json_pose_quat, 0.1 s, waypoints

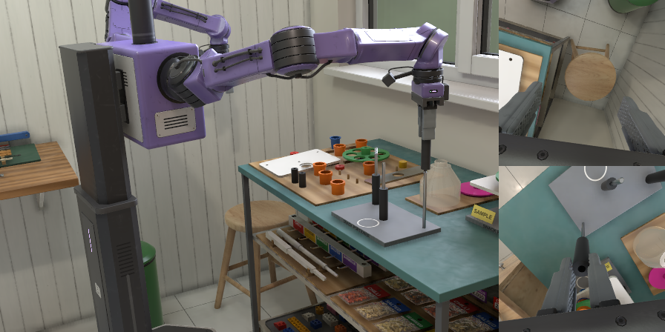R 514 -553 257, 0 -2 -100, 50 87 -2, 19. L 454 354 266, 0 0 -100, 0 100 0, 94. Base. Camera -528 -1541 634, 47 83 -30, 86 -51 -7
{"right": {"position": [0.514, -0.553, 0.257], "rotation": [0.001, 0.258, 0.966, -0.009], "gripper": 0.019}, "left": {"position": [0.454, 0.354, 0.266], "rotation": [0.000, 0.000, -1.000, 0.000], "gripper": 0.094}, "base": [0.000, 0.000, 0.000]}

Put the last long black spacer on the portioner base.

{"right": {"position": [0.514, -0.553, 0.196], "rotation": [0.004, 0.257, 0.966, -0.001], "gripper": 0.000}, "base": [0.000, 0.000, 0.001]}
